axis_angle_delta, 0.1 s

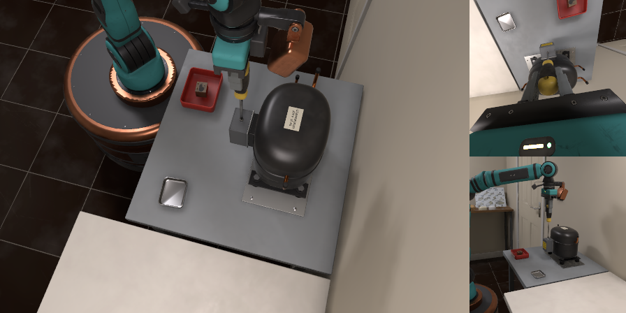R 643 -131 312, 1 1 -100, -42 91 0, 31. Camera 876 -419 864, -24 27 -93, 79 61 -3

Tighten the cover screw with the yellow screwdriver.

position: 0.0 0.1 -0.3; rotation: 0.00 0.00 -1.00 37.3; gripper: 2.1
